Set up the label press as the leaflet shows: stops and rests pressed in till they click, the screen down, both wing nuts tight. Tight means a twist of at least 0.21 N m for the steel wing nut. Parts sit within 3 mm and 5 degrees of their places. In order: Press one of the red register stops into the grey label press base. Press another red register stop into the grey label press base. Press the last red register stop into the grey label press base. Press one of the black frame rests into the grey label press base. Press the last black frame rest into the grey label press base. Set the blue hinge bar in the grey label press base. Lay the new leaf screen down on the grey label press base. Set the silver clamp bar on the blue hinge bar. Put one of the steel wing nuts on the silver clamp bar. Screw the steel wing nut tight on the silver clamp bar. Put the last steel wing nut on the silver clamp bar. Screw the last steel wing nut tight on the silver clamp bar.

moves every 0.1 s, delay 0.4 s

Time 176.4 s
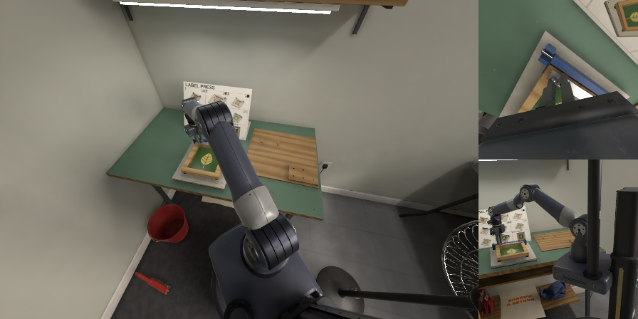C551 R448669415500600500589500547013e484577346

R500499499500550501500
R500499499500551501500
R501499499500551500500
R501498499500551500500
R500498499500550501500
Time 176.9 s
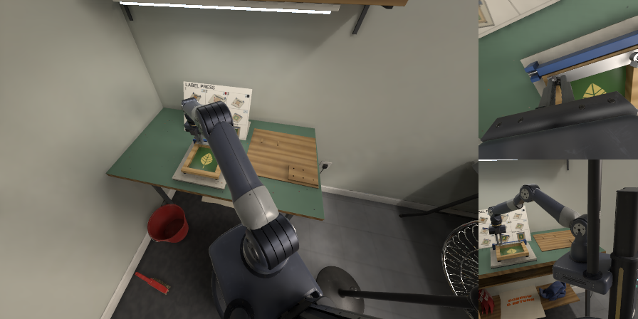C551 R448670415500600500590500456013e484578346

R500498499500550501500
R500498499499550500500
R500498499499550500500
R501498499500550501500
R501498499500551501500
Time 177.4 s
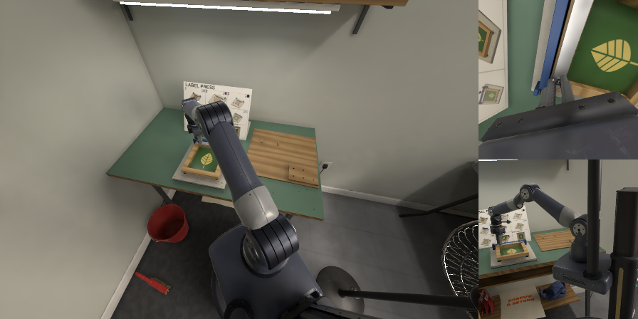C551 R448670415500600501515501401013e484577346

R501498499500547500500
R500498499500529500500
R500498499500511500500
hold
hold
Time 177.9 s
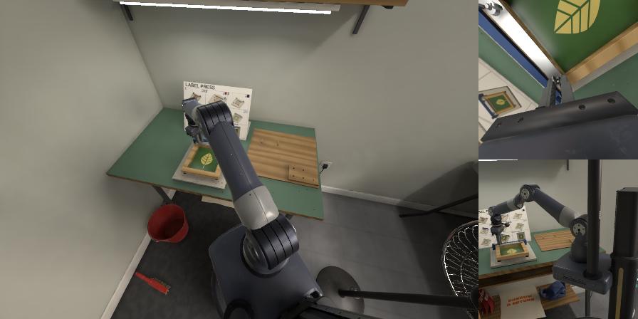C551 R448670415500600500430500428013e485577346

R501498499500477500527
R501498499500454500500
R501498499500446500500
R500498499500446500500
R500498499500445500500
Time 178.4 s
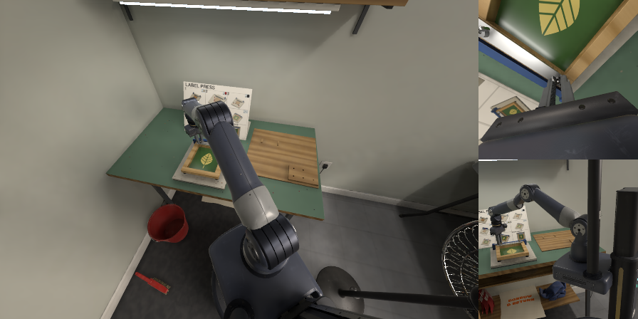C551 R448670415500600500433500426013e484577346

R501499499500446500500
R501500500500445500500
R501500500500446501500
R501499500500446501500
R501499499501445500500
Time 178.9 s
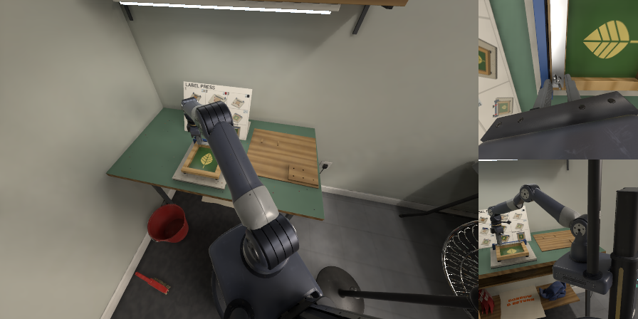C551 R448669415500600500528500404036e484578346

R501499499501446500500
R501499499500445500500
R501499500500446500500
R501500500500449500500
R501499499500463500500
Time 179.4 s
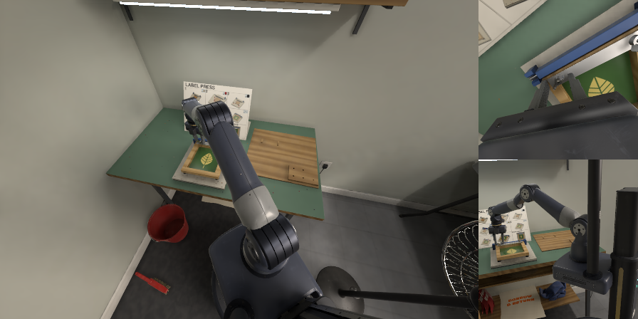C551 R448669415500600500597500474040e484577346

R501499499500480500460
R501499499501492500500
hold
R500499500500500500500
hold
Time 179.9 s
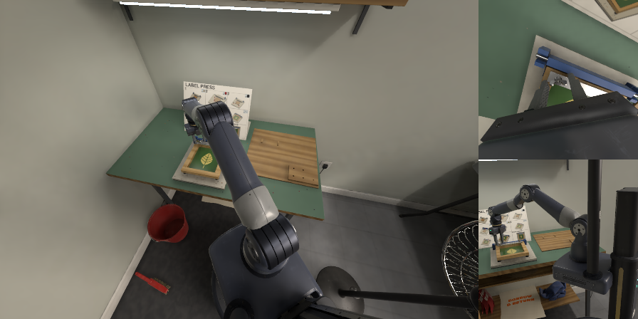C551 R448669415500600500587500549040e484578346

hold
R500499499500516500500
R500499499500532500500
R500499499500539500500
R501499499500539500500
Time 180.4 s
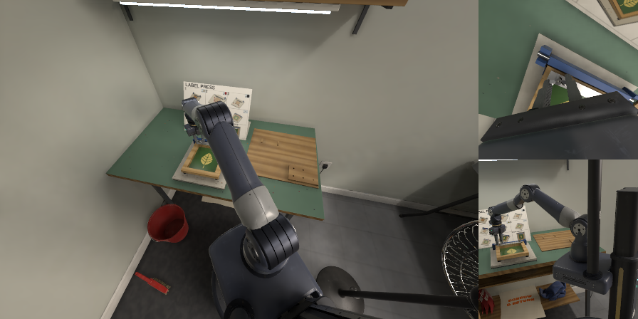C551 R448669415500600500586500550030e484578346

R501499500500538500500
R501499500500535500500
R501499499500522500500
R501499499500508500500
hold
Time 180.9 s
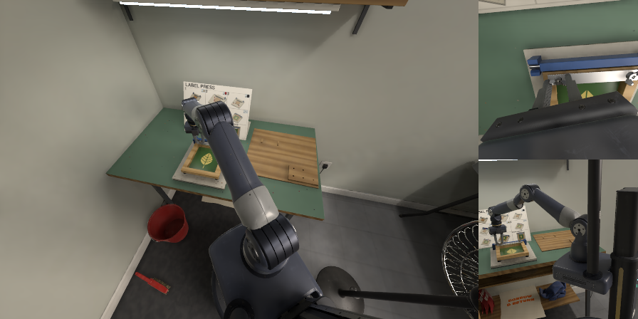C551 R448669415500600500599500486030e484578346

hold
R501499499500479500515
R501499499500457500510
R501499499500449500500
R501499500500452500500
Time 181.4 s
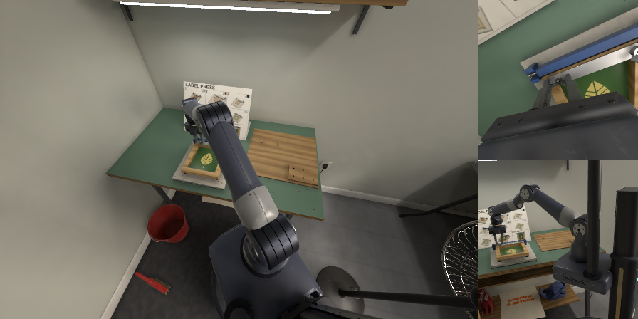C551 R448669415500600500594500466030e484578346

R500499500500465500500
R500499500500480500460
R501499499501491500500
hold
hold
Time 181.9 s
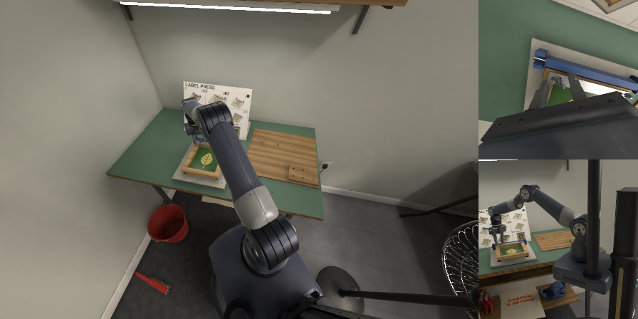C551 R448669415500600500590500544040e484578346

hold
hold
hold
hold
R500499499499521501500
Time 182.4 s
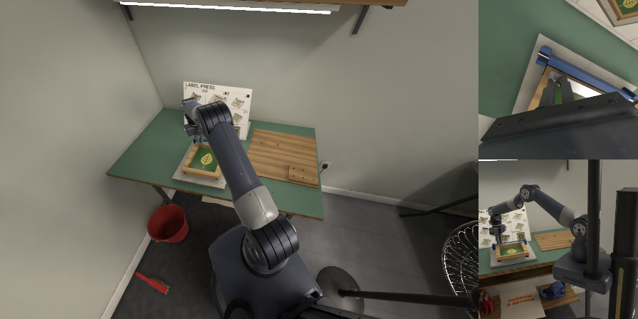C551 R448669415500600501586499551013e484577346

R500499499499541501500
R501499500500549500500
R501499500500550500500
R501499500500549500500
R501499500500548500500
R501499499500549500500
R501499499500550500500
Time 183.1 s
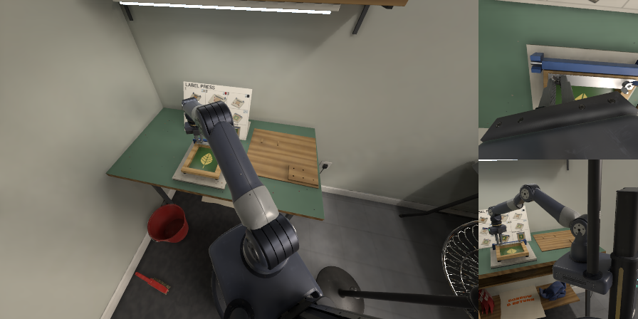C551 R448669415500600500600500494013e484578346

R501499499500550500500
R501499499500547500500
R501499499500537500500
R501499499500485500500
hold
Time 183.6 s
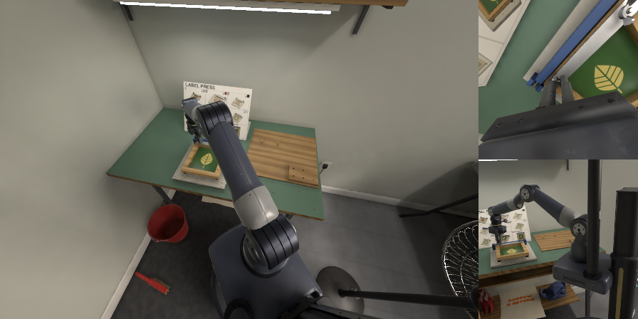C551 R448669415500600500557500418013e484577346

hold
hold
hold
R501499499500499500519
hold
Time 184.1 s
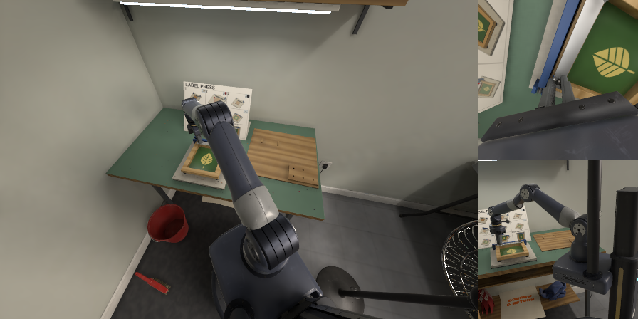C551 R448669415500600501545500411014e484577346

hold
hold
R500495500
R500487500
R501478499
